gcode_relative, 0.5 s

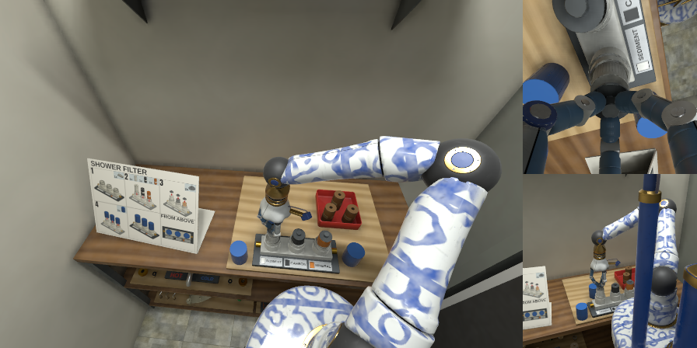R 395 147 173, 0 1 -100, -66 75 1, 11, tips 0 -13 146, 12 7 146, -12 7 146. Base. Head 4 47. Camera 19 157 820, 68 5 -73, 8 -100 0

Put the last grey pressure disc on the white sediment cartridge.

G91 G1 X0.2 Y0.3 Z-17.0 A0.0 B0.0 C0.0 S0.0
